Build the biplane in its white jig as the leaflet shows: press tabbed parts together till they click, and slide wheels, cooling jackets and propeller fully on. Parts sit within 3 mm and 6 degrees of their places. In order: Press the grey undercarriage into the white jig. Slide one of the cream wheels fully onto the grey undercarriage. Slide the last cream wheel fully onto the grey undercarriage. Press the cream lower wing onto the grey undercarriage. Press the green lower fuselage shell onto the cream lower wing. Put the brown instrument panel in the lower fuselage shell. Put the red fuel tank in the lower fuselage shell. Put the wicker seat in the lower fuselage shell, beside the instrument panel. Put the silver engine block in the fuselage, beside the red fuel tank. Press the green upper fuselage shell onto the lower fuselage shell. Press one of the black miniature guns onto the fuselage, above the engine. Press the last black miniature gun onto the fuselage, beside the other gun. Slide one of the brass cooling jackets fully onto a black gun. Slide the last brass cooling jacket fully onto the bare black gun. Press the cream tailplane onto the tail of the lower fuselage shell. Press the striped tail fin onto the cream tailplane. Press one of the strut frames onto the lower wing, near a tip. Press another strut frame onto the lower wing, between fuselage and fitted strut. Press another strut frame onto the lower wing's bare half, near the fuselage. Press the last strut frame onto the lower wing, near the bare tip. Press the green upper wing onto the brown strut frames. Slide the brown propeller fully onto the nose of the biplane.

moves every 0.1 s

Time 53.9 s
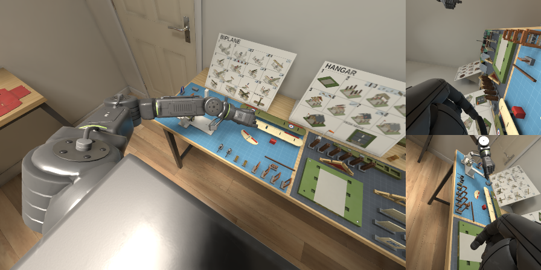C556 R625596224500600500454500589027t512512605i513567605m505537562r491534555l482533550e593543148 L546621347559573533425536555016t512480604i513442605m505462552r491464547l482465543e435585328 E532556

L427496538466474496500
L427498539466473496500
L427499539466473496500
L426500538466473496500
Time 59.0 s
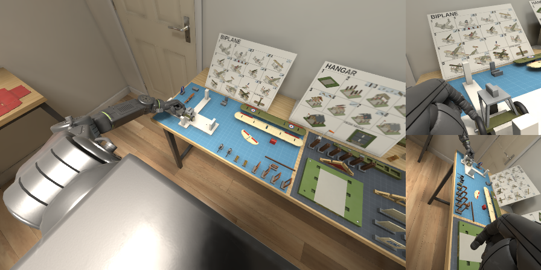C556 R626595224500600500454500589027t512512605i513567605m505537562r491534555l482533550e593543148 L470647384557581488448524418016t512481605i513443605m505462552r491464547l482465543e407588309 E532556

L501500498
hold
hold
Lt502489497i502511497
L500500499t501496499i501504499
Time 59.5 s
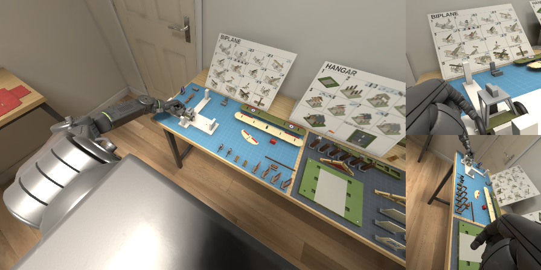C556 R626595224500600500454500589027t512512605i513567605m505537562r491534555l482533550e593543148 L470647384558581488448524418016t512481604i513442605m505462552r491464547l482465543e407588309 E532556

Lt500501500i500499500
L500499499t500501500i500499500
L498496500t500502500i500499500e498494502
L495492500t500502500i500498500
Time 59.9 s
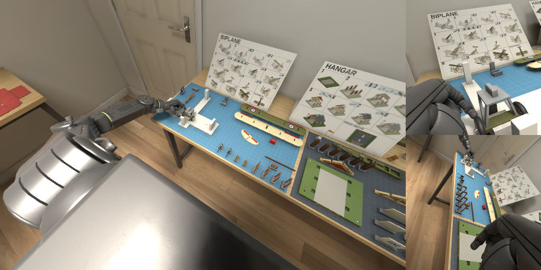C556 R626595224500600500454500589027t512512605i513567605m505537562r491534555l482533550e593543148 L470647384558581488448524418019t512483604i513440605m505462552r491464547l482465543e407587309 E532556

L490486501t500505500i500495500m500500502r500501501l500500501
L487483502t501505500i500494500m500501505r500500503l500500502
L487482502m500502506r500501505l501502504
L490485502m500501506r500501503l500501503
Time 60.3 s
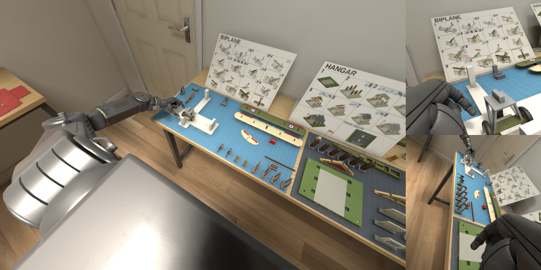C556 R626596224500600500454500589027t512512605i513567605m505537562r491534555l482533550e593543148 L467642384558581488448524418026t512487604i513434605m505464557r491465550l482466545e404583309 E532556

L493490501m500500505r501502504l501501504
Ll501501503
Lr500501503
Ll500500501
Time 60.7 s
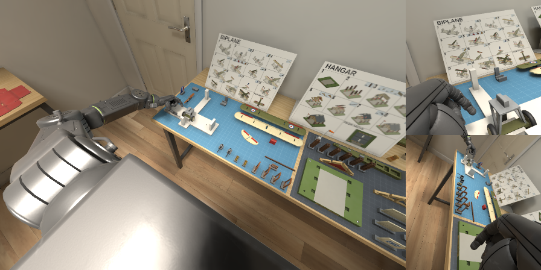C556 R626596224500600500454500589027t512512605i513567605m505537562r491534555l482533550e593543148 L465640385558581488448524418027t512488604i513434605m505464562r492467554l482467549e403582309 E532556

Lm500500501l500500501
hold
Li500498500
L500499499t500505501i501493501m499499510
Lt500513501i504485501m499490528
Lt500519499i505484500m499465539
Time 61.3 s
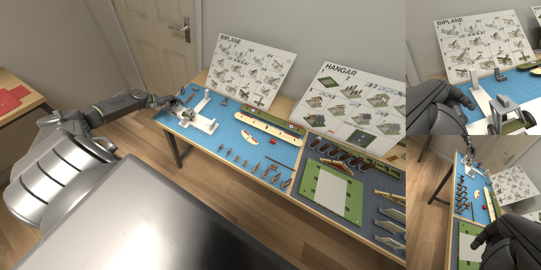C556 R626596224500600500454500589027t512512605i513567605m505537562r491534555l482533550e593543148 L466640385558581488448524418037t512494605i514426606m504463575r492467555l482467550e403582309 E532556

Lt500517498i505487499m500454531
Li504491498m501459514
Lm501476502
hold
